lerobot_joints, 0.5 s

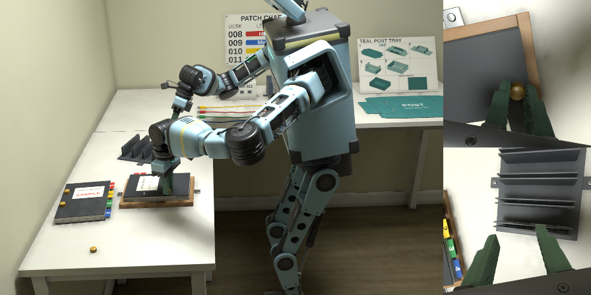R joints 58 19 -53 107 -144 97 66, 486 -53 985, 41 17 -90, -5 -98 -20, 45. L joints 74 48 -76 92 -108 85 -161, 478 295 903, 0 0 -100, 41 91 0, 17. Torso joints 508. Base. Camera 317 1637 1692, -1 -90 -43, -100 3 -2
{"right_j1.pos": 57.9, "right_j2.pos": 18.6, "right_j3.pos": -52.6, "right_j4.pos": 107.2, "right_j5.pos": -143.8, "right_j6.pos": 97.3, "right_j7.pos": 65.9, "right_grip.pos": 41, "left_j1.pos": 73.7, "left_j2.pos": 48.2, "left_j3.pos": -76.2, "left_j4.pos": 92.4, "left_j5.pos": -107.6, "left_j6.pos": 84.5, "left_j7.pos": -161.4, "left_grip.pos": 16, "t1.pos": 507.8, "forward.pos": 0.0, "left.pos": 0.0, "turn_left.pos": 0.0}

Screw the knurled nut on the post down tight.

{"right_j1.pos": 57.9, "right_j2.pos": 18.5, "right_j3.pos": -52.6, "right_j4.pos": 107.2, "right_j5.pos": -143.8, "right_j6.pos": 97.3, "right_j7.pos": 65.9, "right_grip.pos": 41, "left_j1.pos": 72.1, "left_j2.pos": 47.9, "left_j3.pos": -73.9, "left_j4.pos": 92.4, "left_j5.pos": -108.6, "left_j6.pos": 85.7, "left_j7.pos": -134.4, "left_grip.pos": 29, "t1.pos": 507.7, "forward.pos": 0.0, "left.pos": 0.0, "turn_left.pos": 0.0}
